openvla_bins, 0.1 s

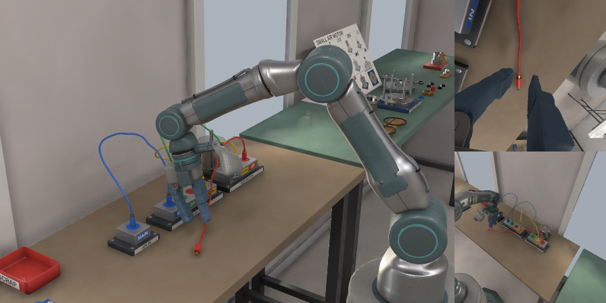R -58 161 1515, 26 94 23, 90 -15 -40, 32. Camera 1664, 0 -92 -39

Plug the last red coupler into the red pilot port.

125 137 125 130 119 121 90
